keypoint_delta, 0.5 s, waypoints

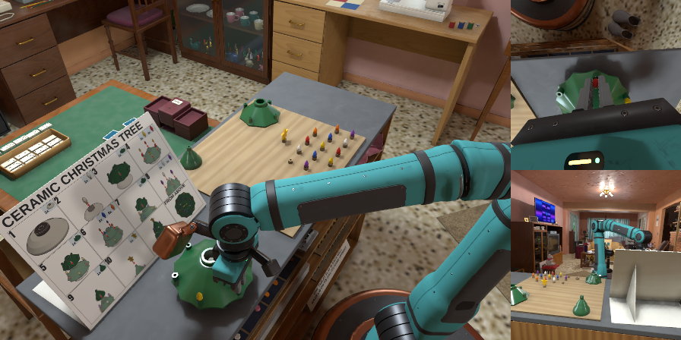R -41 732 449, 0 100 0, -41 0 -91, 11. Camera 812, 0 67 74, 100 1 0

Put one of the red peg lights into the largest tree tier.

R500505500505501510496501490
